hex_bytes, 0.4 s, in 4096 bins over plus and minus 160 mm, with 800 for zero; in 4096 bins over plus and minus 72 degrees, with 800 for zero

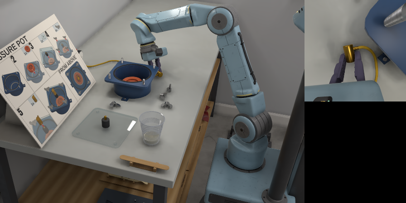R 30 716 1313, 27 91 -32, -77 0 -64, 21. Camera 732, 2 55 84, 100 -3 0

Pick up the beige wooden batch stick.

81C79B8049507F2525FFF
